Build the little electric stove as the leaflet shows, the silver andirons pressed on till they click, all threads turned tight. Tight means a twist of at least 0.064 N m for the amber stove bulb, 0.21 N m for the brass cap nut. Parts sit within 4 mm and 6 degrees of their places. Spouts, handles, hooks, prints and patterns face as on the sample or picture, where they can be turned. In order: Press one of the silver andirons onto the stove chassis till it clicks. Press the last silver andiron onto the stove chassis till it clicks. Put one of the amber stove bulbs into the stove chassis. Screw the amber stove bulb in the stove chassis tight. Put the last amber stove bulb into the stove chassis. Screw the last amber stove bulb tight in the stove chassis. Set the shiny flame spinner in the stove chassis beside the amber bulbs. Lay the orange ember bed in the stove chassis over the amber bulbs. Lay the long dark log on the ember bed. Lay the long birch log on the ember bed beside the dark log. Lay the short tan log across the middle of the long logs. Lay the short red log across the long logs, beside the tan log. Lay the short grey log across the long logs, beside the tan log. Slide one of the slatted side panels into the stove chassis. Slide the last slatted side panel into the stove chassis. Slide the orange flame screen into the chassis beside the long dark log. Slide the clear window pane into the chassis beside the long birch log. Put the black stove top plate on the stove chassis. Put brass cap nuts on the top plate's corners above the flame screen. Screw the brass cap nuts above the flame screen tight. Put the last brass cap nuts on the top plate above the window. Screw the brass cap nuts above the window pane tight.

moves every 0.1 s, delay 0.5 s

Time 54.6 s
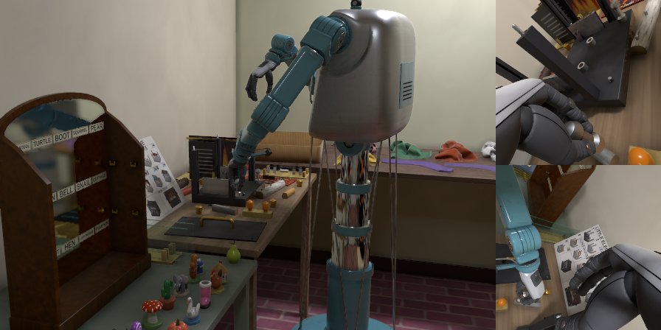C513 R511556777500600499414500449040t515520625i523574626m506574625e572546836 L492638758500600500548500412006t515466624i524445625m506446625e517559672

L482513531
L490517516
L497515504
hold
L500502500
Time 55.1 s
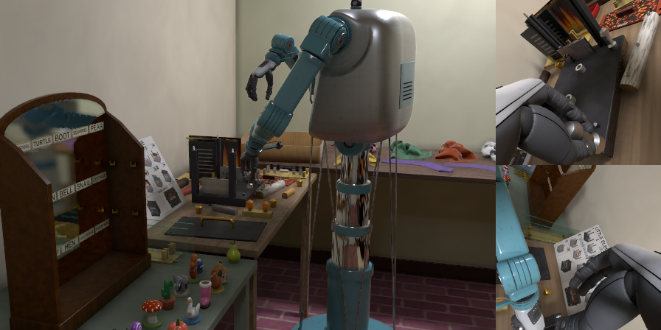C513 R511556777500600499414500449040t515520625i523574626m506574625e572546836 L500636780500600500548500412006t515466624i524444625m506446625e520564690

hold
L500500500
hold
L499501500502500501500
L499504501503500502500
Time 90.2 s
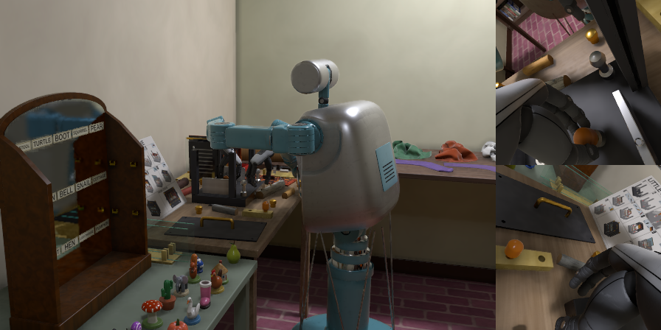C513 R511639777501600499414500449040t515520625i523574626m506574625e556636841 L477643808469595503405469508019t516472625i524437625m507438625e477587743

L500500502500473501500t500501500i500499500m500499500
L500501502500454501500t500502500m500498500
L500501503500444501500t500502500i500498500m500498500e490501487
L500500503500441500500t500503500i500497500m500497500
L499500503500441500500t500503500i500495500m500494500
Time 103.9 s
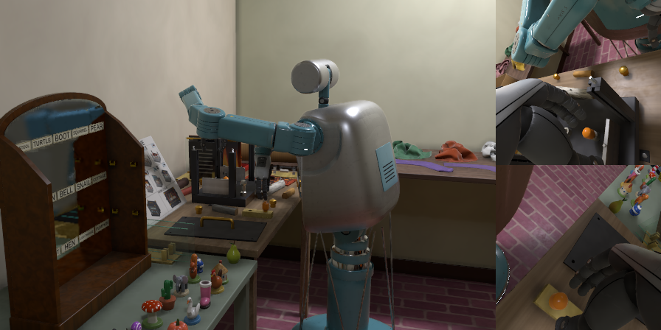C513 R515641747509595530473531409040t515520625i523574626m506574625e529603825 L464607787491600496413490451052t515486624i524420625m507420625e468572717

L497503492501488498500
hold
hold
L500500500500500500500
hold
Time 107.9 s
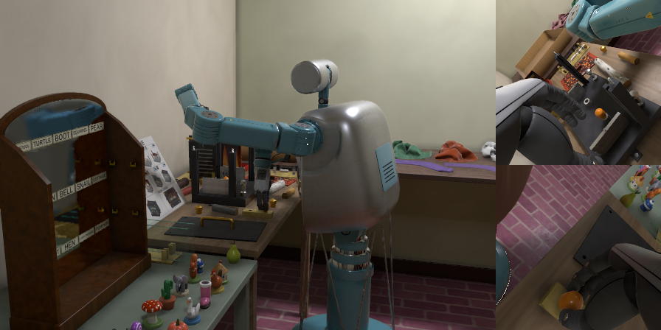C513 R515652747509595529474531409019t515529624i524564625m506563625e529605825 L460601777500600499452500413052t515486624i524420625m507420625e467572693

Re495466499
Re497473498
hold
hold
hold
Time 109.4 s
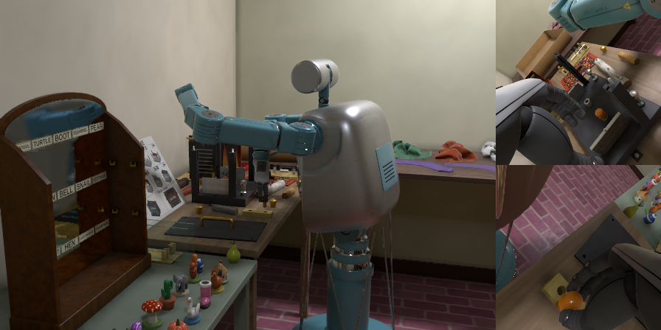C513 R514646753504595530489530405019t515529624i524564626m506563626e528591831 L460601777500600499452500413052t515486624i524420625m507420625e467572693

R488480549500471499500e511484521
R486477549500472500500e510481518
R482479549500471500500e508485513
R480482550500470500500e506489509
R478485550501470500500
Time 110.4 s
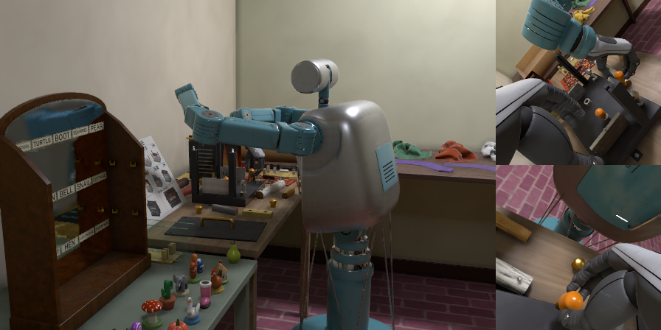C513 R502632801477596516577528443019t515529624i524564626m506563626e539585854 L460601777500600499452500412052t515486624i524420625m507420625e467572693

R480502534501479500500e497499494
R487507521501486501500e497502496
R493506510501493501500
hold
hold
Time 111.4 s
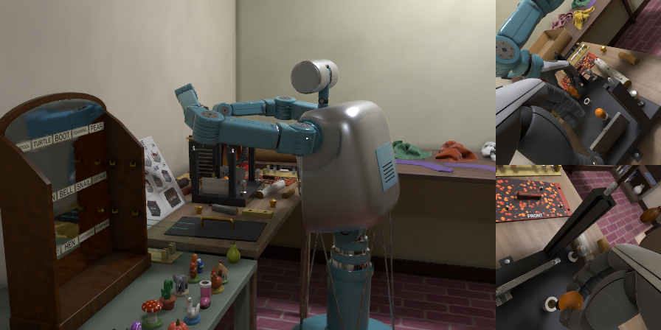C513 R483630832472596498596528506019t515529624i524564626m506563626e538576851 L460601777500600499452499413052t515486624i524420625m507420625e467572693

R501512499501500498500
R500512499501500498500
R500511499501500498500
R500510499501500498500
R500510500501500499500
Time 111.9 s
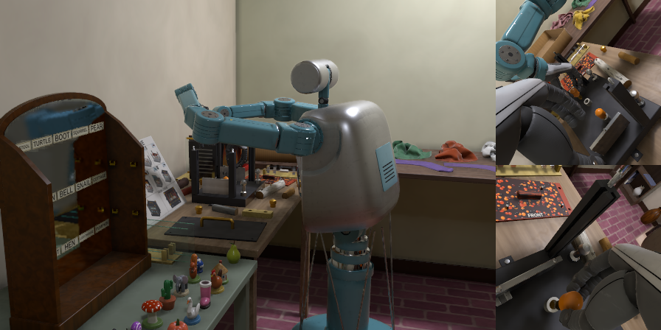C513 R484633832474597500596526507019t515529624i524564626m506563626e537577850 L460601777500600499452500413052t515486624i524420625m507420625e467572693

R500509500
R500508500
R500507500
hold
R500502500
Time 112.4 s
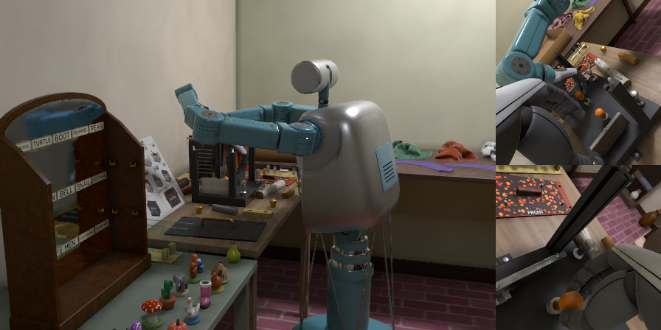C513 R484639832477597502597522507019t515529624i524564626m506563626e536580848 L460601777500600499452500413052t515486624i524420625m507420625e467572693

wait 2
R500502499500510500500t500510498i499493498m500495498
R500502499500522500500e500501500
R499502498499537501500t500512497i499492498m500494498
R498502498500548502500i499493498
R498502498500554502500e508505512
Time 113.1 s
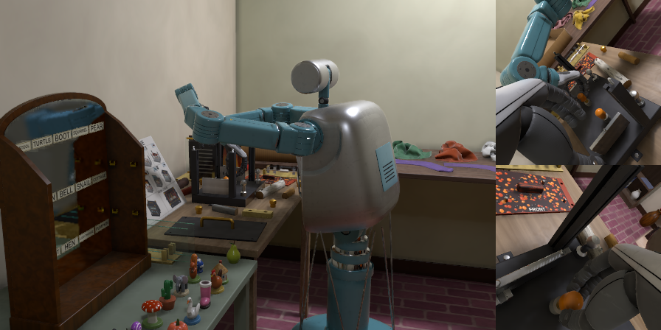C513 R484642832477597502597523508019t515529624i524564626m506562625e536582848 L460601777500600499452500413052t515486624i524420625m507420625e467572693

R497502499500555501500t501512497
R497502499500556501500
R497501500500556502500e518500523
R497501500501556502500
R497501501501556501500
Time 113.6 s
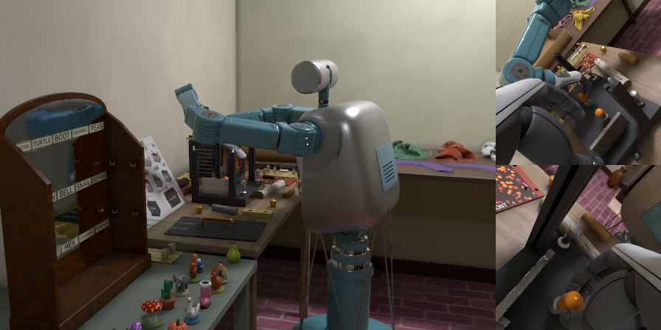C513 R484642832479597513590524463018t514529624i524563625m506562625e536584850 L460601777500600499452500413052t515486624i524420625m507420625e467572693

R497501502501556501500e521494521
R497501502501555501500
R498501502501555500500e517486514
R498501503501555500500
R499501503501555500500
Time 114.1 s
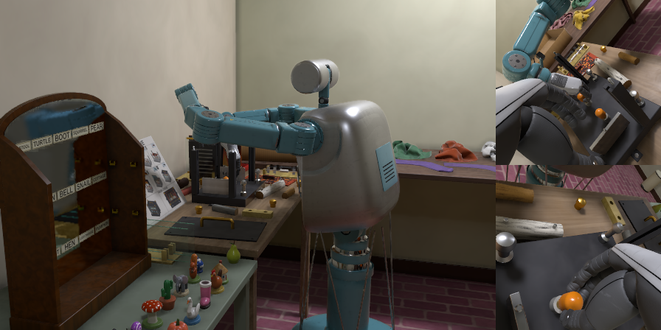C513 R483642832498596527518527405019t514529624i524563625m506562625e544584859 L460601777500600499452500413052t515486624i524420625m507420625e467572693

R499501503501555499500e505482502
R500501503501555499500t502513496
R500500503501553499500
R500500502500544499500
R500500501500530499500t502510498i499495499m500496499
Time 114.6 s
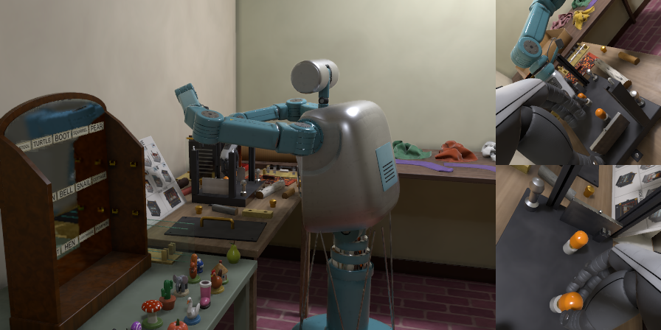C513 R483642832522596519431529434019t514529624i524563625m506562625e553579867 L460601777500600499452500413052t515486624i524420625m507420625e467572693

R500499500500507499500t501504500i500498500m500499500e497496497
R500499498500485499500t500499500i500501500m500501500
R500499497500465499500i500501500m500501500
R500499496500452499500t499499500i500502500m500502500
R501500496500446500500t500498500i500502500m500502500e499512501
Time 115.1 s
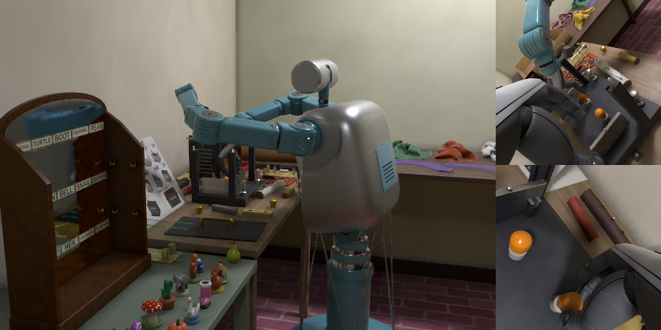C513 R483642833529595495406530515019t514528624i524563625m506562625e554572867 L460601777500600499452500413052t515486624i524420625m507420625e467572693

R501500497500445500500t500495500i500505500m500506500e497513499
R502500498500445500500t500497500i500504500m500507500
R502501498500445500500t501499500
R502500498500445500500m500501500e487511490
R503500499500444500500
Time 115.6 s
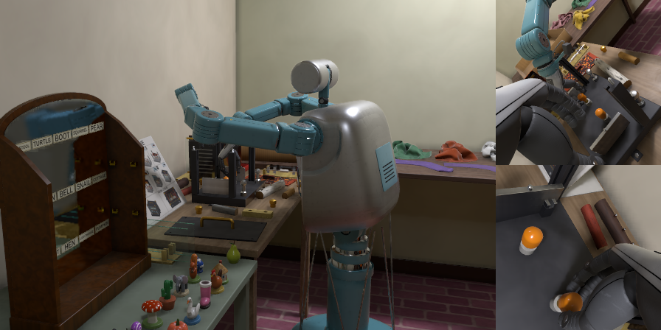C513 R483642832531595505406531484023t514527625i524565626m506564626e554574867 L460601777500600499452499413052t515486624i524420625m507420625e467572693

R503500500500444500500
R503501501500445500500e485504485
R502500501500445500500
R502499501501445500500
R502500502501445500500e488499486
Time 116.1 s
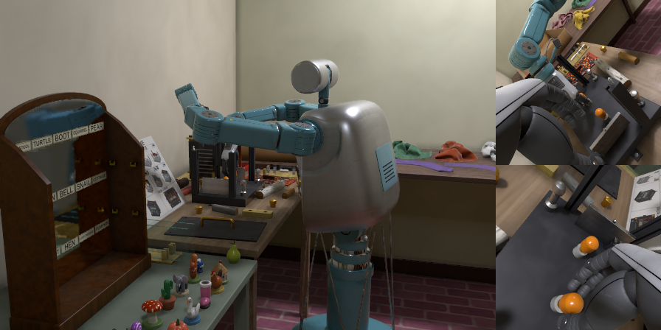C513 R484642832513595528461531413032t515523625i524569626m506571626e550581865 L460601777500600499452499412052t515486624i524420625m507420625e467572693

R502500502500445500500
R501500503500445500500
R501501502500447500500t500504500i500496500m500496500e496495494
R501500502500457500500t500506500i500494500m500494500
R500500502500470500500t500506500i500494500m500494500
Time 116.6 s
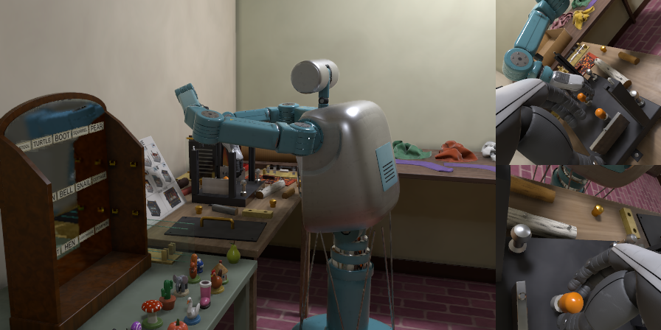C513 R484642832484595526551531420031t515524625i524569626m506570626e542583857 L460601777500600499452499413052t515486624i524420625m507420625e467572693

R500500501500484500500t500505500i500494500m500494500
Rt500501499i500498499m500499499
Rt500506498i499497499m500497498
Rt501512496i499495498m500495497
Rt501514496i499494498m500494497
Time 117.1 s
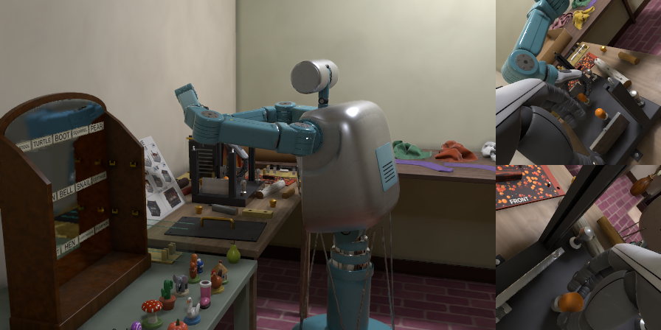C513 R484642832470595502595531493025t515527625i524566626m506567626e539581854 L460601777500600499452500413052t515486624i524420625m507420625e467572693

R500500499500505500500i499493498m500494498
R500500499500515500500
R500500498500529500500
R499500498500542501500e502501503
R499500497500551501500
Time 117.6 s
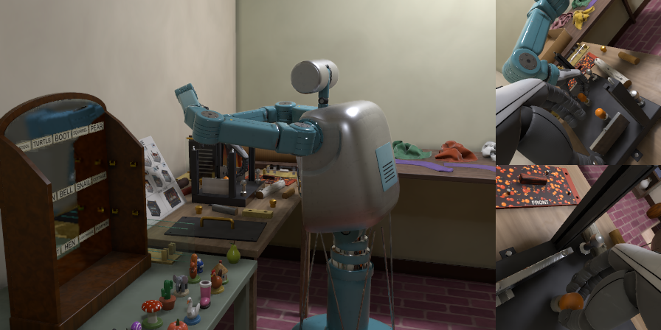C513 R484642832470595498595531506020t516529624i524563625m506564625e539581853 L460601777500600499452500413052t515486624i524420625m507420625e467572693

R498500497500554500500
R498500498500555500500e509502511
R497500498500555500500
R497500499500555500500e514497515
R497500499500555500500
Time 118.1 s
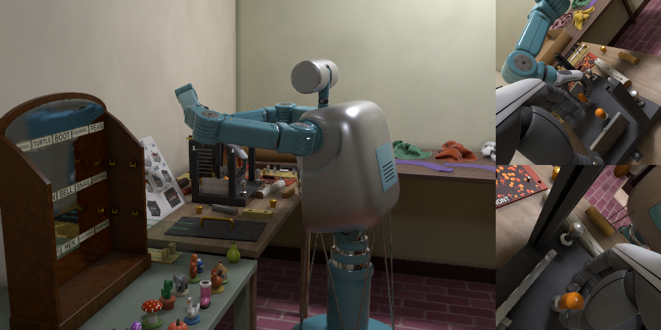C513 R484642832472595512587531462019t515529624i524563625m506564625e539582854 L460601777500600499452500413052t515486624i524420625m507420625e467572693

R497500500500555501500
R497500501500555501500e516492515
R497500501500555500500
R497500502500555500500
R497500502500555500500e510485507
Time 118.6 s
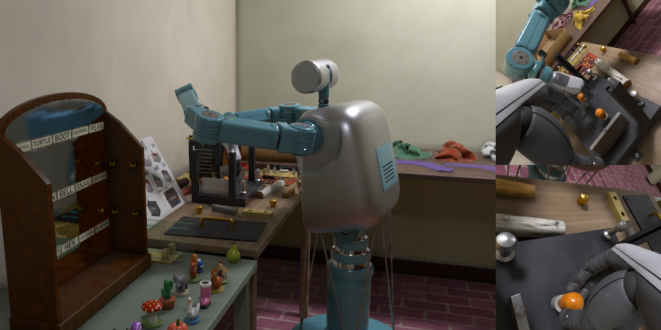C513 R484642832495595530517531406019t516529624i524563625m506564625e544583859 L460601777500600499452500413052t515486624i524420625m507420625e467572693

R498500503500555500500
R498500503500555500500
R499500503500556500500e500483497
R499500503499549500500
R500500502500537500500
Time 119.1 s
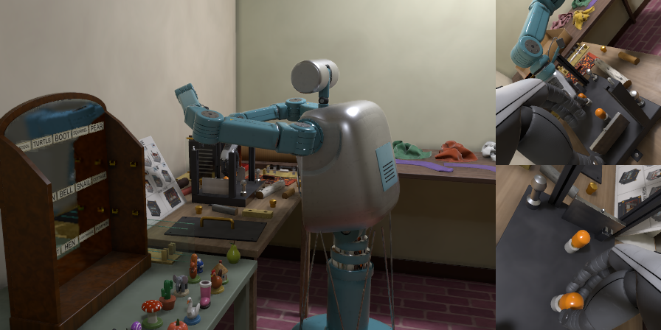C513 R483642832522595521431531434019t516529624i524563625m506564625e552579866 L460601777500600499452500412052t515486624i524420625m507420625e467572693

R500500501500518500500t500507498i499497499m500497499
R500500500500496500500t500501500i500501500m500501500
R500499499500475500500t500499500
R500500498500458499500t500499500i500502500m500502500e502508503
R500500497500449499500t500498500i500502500m500502500
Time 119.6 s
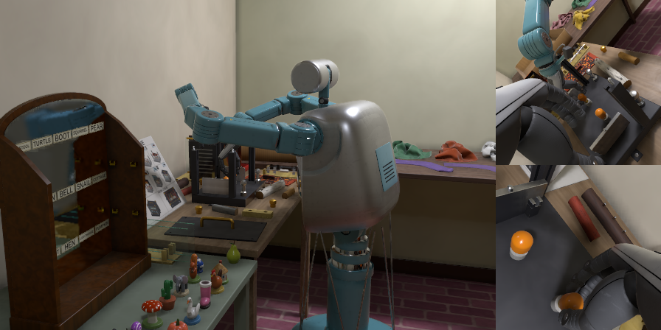C513 R483642832530595495406531515019t516529624i524563625m506563625e553571867 L460601777500600499452500413052t515486624i524420625m507420625e467572693

R500500497500445500500t500497500i500502500m500503500
R502501497500445500500t500496500i500503500m500504500
R502501498500445500500t500498500i500503500e492515495
R502500498500444500500i500503500
R503500498500444500500t499500500m500501500e486509489
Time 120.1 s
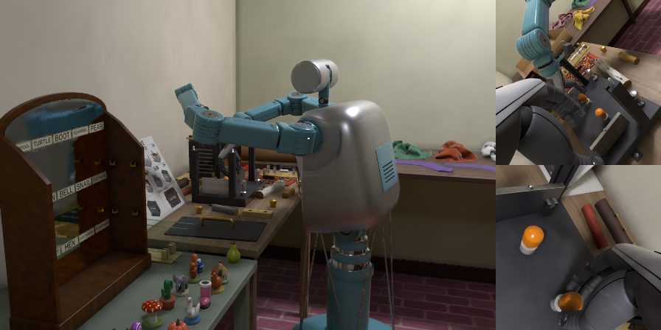C513 R483642832531595505406531484024t516527624i524565625m506565625e554572867 L460601777500600499452500413052t515486624i524420625m507420625e467572693

R503500499500445500500
R503500500500445500500
R503500501500445500500e484503484
R503500501500445500500
R502500501501445500500
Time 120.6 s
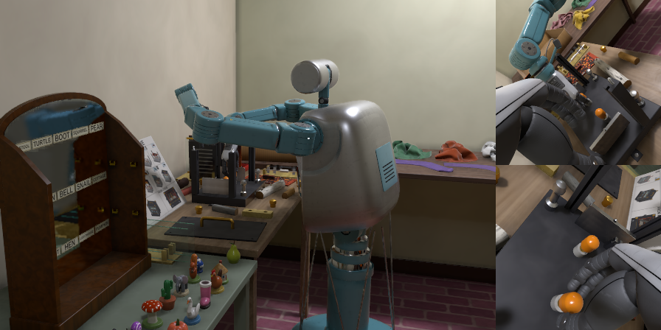C513 R483642832513595528461531413031t516524624i524569625m506569625e550580866 L460601777500600499452499412052t515486624i524420625m507420625e467572693

R502501502501445500500e489499487
R501500503500445500500
R501499503500445500500
R501500502500451500500t500505500i500495500m500495500e496495495
R500500502500463500500
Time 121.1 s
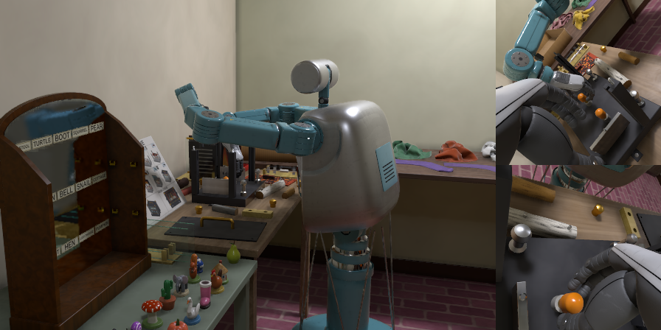C513 R484642832484595526551530420031t515523624i524570625m506570625e543583858 L460601777500600499452499413052t515486624i524420625m507420625e467572693

R500500501500477500500t500505500i500495500m500495500
Rt500505500i500494500m500495500
Rt500499500m500495500
R500500500500500500500t500503499i499499499m500499499
Rt500508497i499497498m500498498
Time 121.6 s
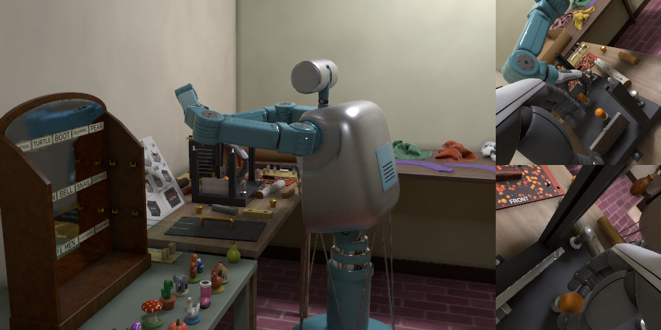C513 R484642832469595502595531493027t515526624i524567626m506567625e539582854 L460601777500600499452500413052t515486624i524420625m507420625e467572693

R499500500t501514496i499495498m500496497
R499500500500502500500t501514497m500494498
R500500499500510500500i499494499
R500500499500521500500t501512497
R500500498500536501500e502501503
R499500497500548501500
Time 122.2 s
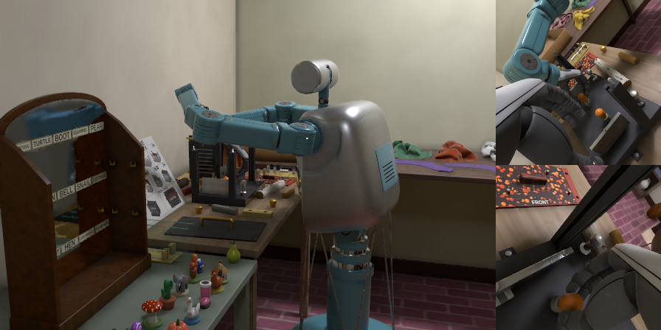C513 R484642832470595498595530506021t515528624i524564625m506564625e539581853 L460601777500600499452500413052t515486624i524420625m507420625e467572693

R499500497500553500500
R498500498500555500500e508502510
R497500498500555500500
R497500499500555500500
R497500499500555500500e514497515
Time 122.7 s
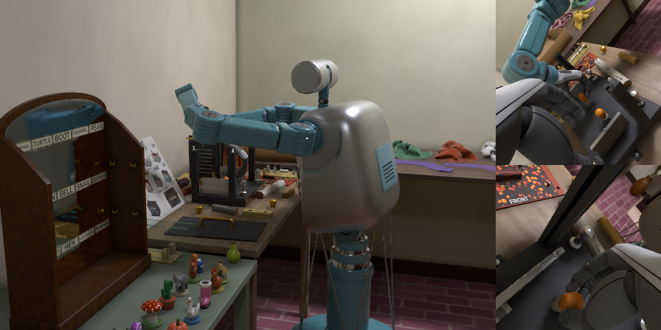C513 R484642832470595507593531479020t515529624i524563626m506564625e539582854 L460601777500600499452500413052t515486624i524420625m507420625e467572693

R497500500500555500500
R497500500500555501500
R497500501500555501500e515490514
R497500501500555500500
R497500502500555500500
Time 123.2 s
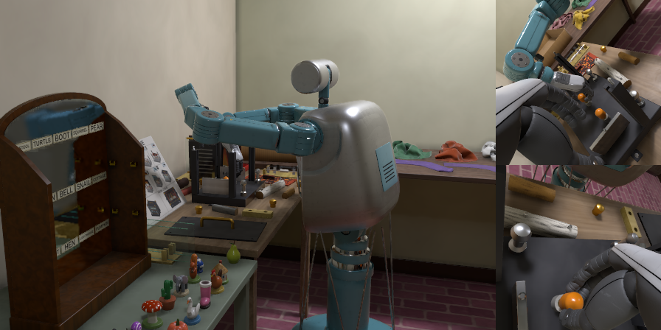C513 R484642832489595529535531411020t515529624i524563626m506564625e543584859 L460601777500600499452500413052t515486624i524420625m507420625e467572693

R498500502500555500500e509484505
R498500503500555500500
R499500503500555500500
R499500503499553500500e500484497
R500500502499543500500
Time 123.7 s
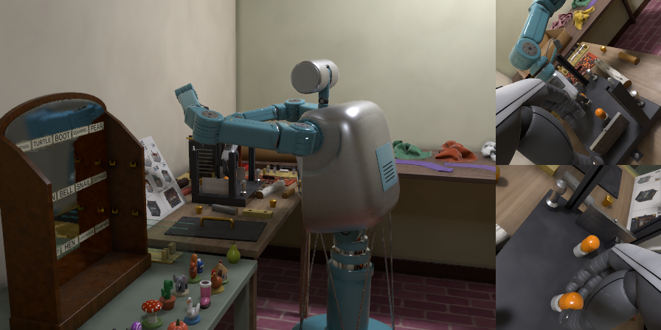C513 R483643832518595525445531422020t515529624i524563626m506564625e551579866 L460601777500600499452500413052t515486624i524420625m507420625e467572693

R500500501500529500500t501509497i499496498m500496498
R500500500500507500500t500503499i500499499m500499499
R500500499500486500500t500499500i500501500m500501500
R500500498500466500500t500499500i500502500m500501500
R500500497500452499500t500498500i500502500m500502500
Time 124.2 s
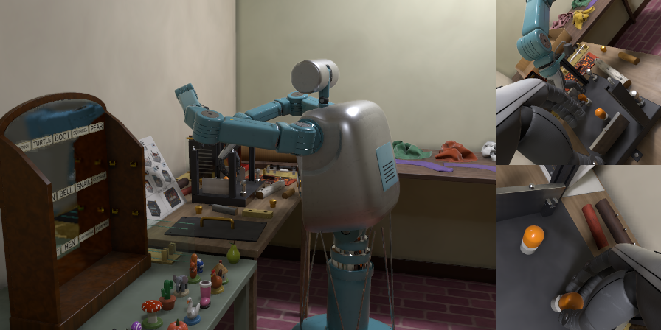C513 R483643832531595499405531501020t515529624i524563626m506563625e554571867 L460601777500600499452500412052t515486624i524420625m507420625e467572693

R500500497500446499500t500498500i500502500m500503500e498513501
R501500497500445500500t500496500i500505500m500505500
R501500498500445501500t500497500
R502500498500445500500t500499500e490514493
R503500498500444500500
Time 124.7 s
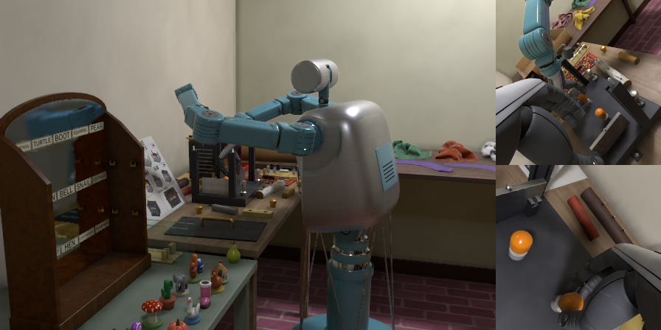C513 R483643832530595499405530502023t515527624i524565625m506565625e554572867 L460601777500600499452500413052t515486624i524420625m507420625e467572693

R503500499500444500500
R503501500500445500500e485506486
R503500500500445500500
R503500501501445500500
R502501501501445500500e486501484
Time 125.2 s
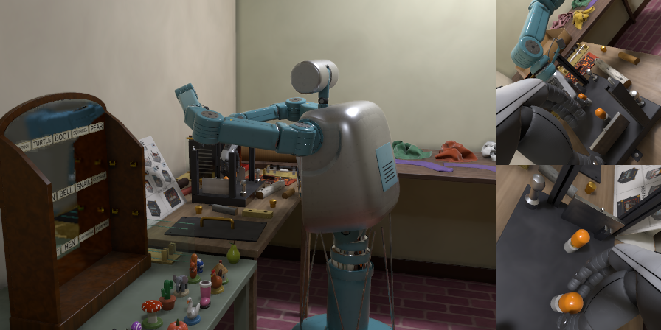C513 R483643832518595525445531423031t515524624i524570625m506570625e551579866 L460601777500600499452499413052t515486624i524420625m507420625e467572693

R502500502500445500500
R502499502500445500500
R501500503500445500500e494496491
R500500503500447500500t500503500i499498500m500497500
R500500502500457500500t500505500i499496500m500495500
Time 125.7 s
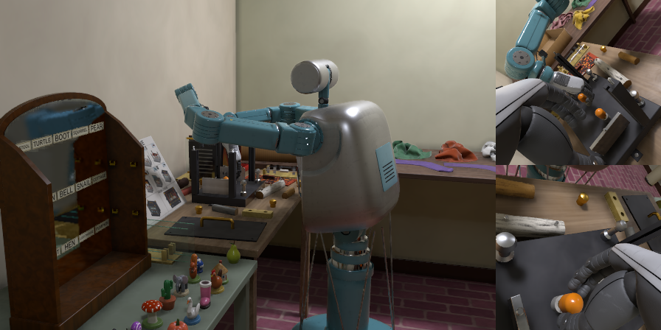C513 R484643832489595529535530411031t515524624i524570625m506570625e544583859 L460601777500600499452499413052t515486624i524420625m507420625e467572693

R501501501500470500500t500505500i500496500
R500500501500484500500t500504500i500496500m500495500
Rt500499500i500496500m500495500
Ri500496500m500500499
Rt500501500i500501500m500499500
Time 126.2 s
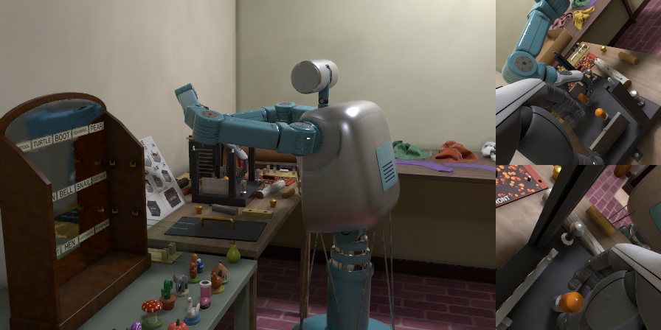C513 R484643832470595507593531479030t515525624i524570625m506570625e539582853 L460601777500600499452499413052t515486624i524420625m507420625e467572693

Rt500507499i500498500m500497499
R500500500500505500500t500509498i499497499m500495499
R500500499500515500500t500509498i499496499m500495498e500498500
R500501498500528501500t501509498m500495498
R499500497500542501500
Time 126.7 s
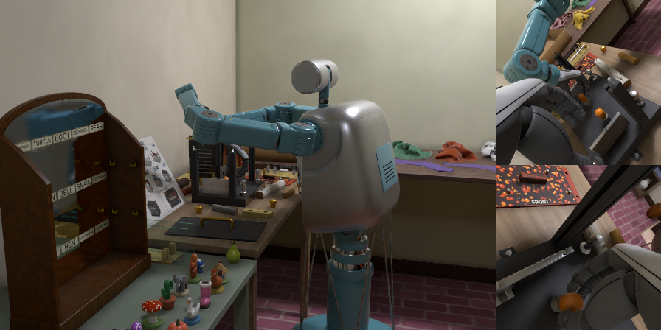C513 R484643832470595498595530506023t515527625i524564626m506565625e539582853 L460601777500600499452500413052t515486624i524420625m507420625e467572693

R499500497500551500500
R498500498500555500500e506502508
R498500498500555500500
R497500498500555500500
R497501499500555500500t501510497i499495499m499494498e513498514
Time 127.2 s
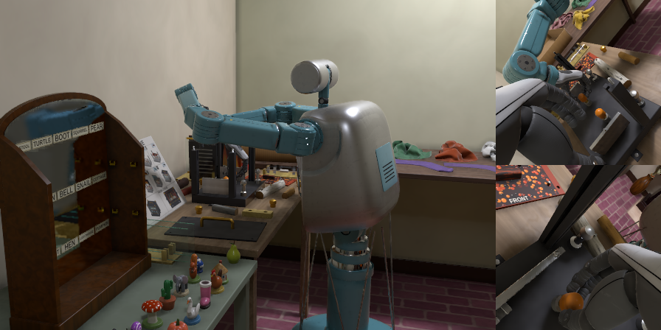C513 R484643832470595507593531479020t515529624i524564625m507564625e539582854 L460601777500600499452500413052t515486624i524420625m507420625e467572693

R497500500500555500500t501512496i499495498m499493497
R497500500500555500500i499494498
R497500501500555501500e516492515
R497500501500555501500
R497500502500555500500t500512497m500494498e513485510
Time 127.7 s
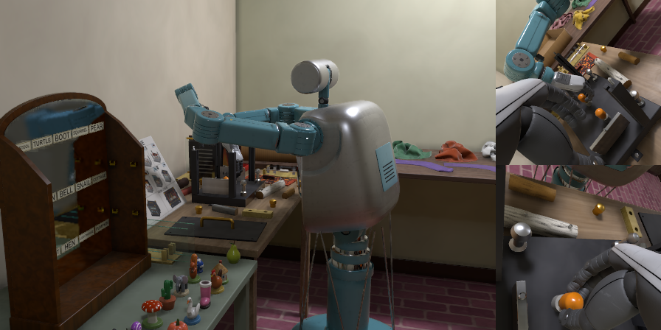C513 R484643832489595529535531411020t516529624i524564625m507564625e543584858 L460601777500600499452500413052t515486624i524420625m507420625e467572693

R497500502499555500500
R498500502500555500500
R499500503500555500500e504482500
R499500503500555500500
R499500503500549500500
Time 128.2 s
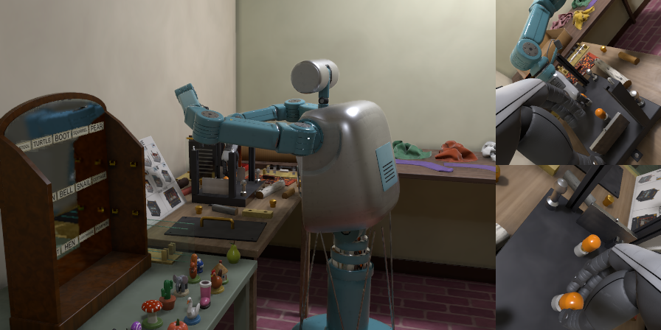C513 R483643832518595525445531422020t516529624i524564625m506563625e550580865 L460601777500600499452500412052t515486624i524420625m507420625e467572693

R500500502500538500500
Rt500506499i500498500m500497499
R500500500500496500500t500501500i500501500m500501500
R499500499500474500500t500499500e503503503
R500500498500458500500t500499500i500502500m500502500
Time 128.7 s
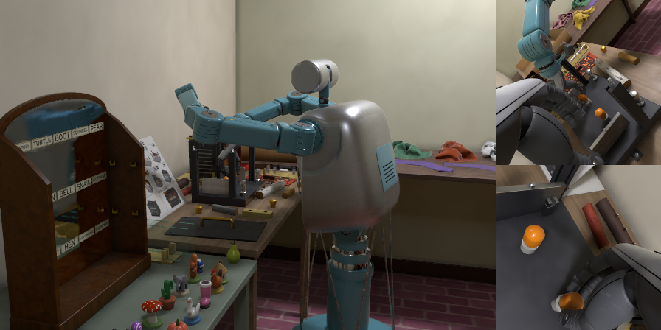C513 R483643832531595500405531502020t515529624i523564625m506563625e553572867 L460601777500600499452500412052t515486624i524420625m507420625e467572693

R500500497500449500500t500498500i500502500m500502500
R501500497499445500500t500498500i500503500m500503500
R501500497500444500500t500497500m500503500e493515497
R502500498500445500500m500503500
R502500498500445500500i500501500
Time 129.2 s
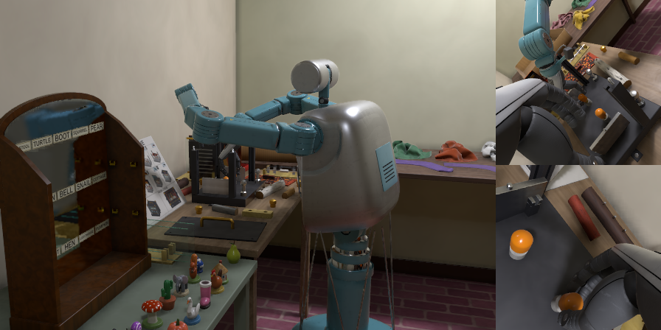C513 R483643832531595500405531502023t515527625i524565625m506564625e553571866 L460601777500600499452500413052t515486624i524420625m507420625e467572693

R503501499500444500500i500501500e486511489
R503501499501444500500i500501500m500501500
R503500500501445500500i500501500
R503499500500445500500e485504484
R503500501500445500500
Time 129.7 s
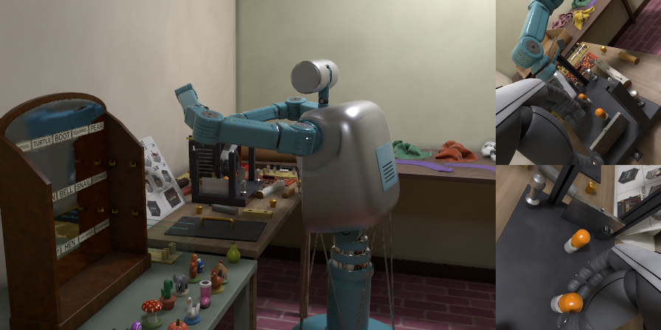C513 R483643832518595525445530423029t515524625i524568625m506569625e552578866 L460601777500600499452500413052t515486624i524420625m507420625e467572693

R502500501500445500500
R502501502501445500500e489498487
R501500503501445500500
R501500503500445500500
R501500502500452500500t500506500i500496500m500495500e496495495
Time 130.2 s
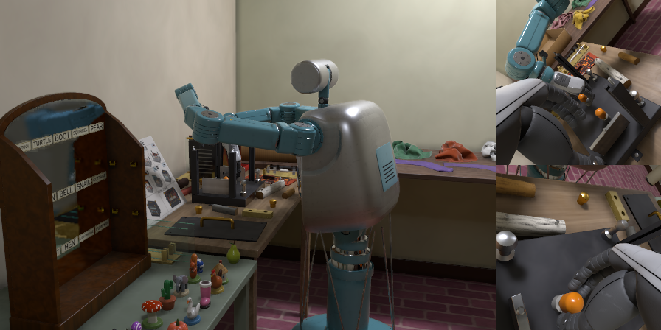C513 R484643832489595528535530411031t515524625i524569625m506570625e544583860 L460601777500600499452499413052t515486624i524420625m507420625e467572693

R501500502500463500500
R500499501500477500500t500506500i500496500m500495500
R500500500500490500500t499500500i500496500m500495500
Ri500496500m500495500
Rt499500499i500496500m500500499
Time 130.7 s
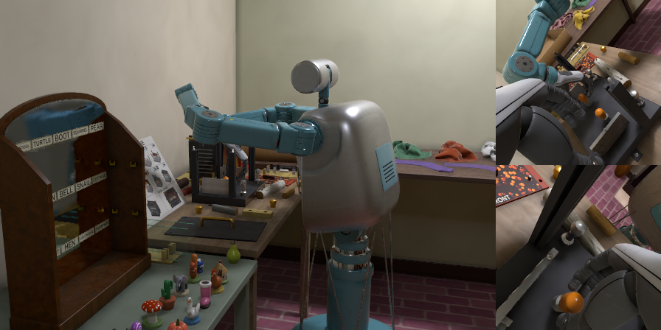C513 R484643832470595507593530479031t515524625i524569625m506570625e539583854 L460601777500600499452499413052t515486624i524420625m507420625e467572693

R499500500500500500500t500507499i500500499m500499499
Rt501513497i499498499m500496498
Rt501514497i499497499m500494498
R500500500500502500500t500509497m500495498
R500500499500510500500
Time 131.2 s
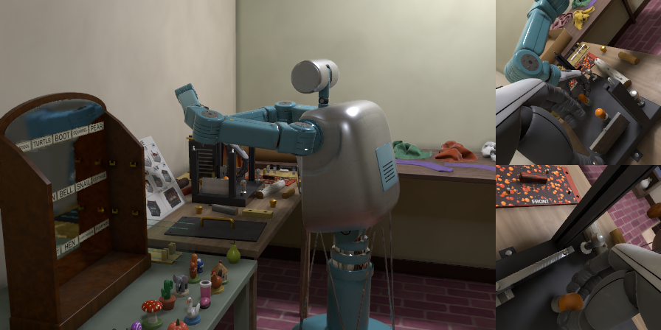C513 R484643832470595498595531506022t515527625i524563625m506563626e539581853 L460601777500600499452500413052t515486624i524420625m507420625e467572693

R500500499500521500500t500509498m500494498
R500500498500536501500t501510498
R499500497500548501500i499496499e504502506
R499500497500553500500
R498500498500554500500t501511497
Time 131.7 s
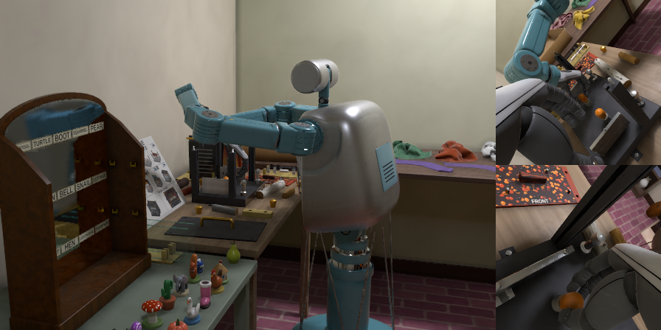C513 R484643832470595499595530504020t516529624i524564625m506564625e539581853 L460601777500600499452500413052t515486624i524420625m507420625e467572693

R498500498500555500500e511500512
R497500499500555500500t500512497i500495499
R497500499500555500500m500493497
R497501500500555501500t500513496i499494498e516495517
R497500500500555501500
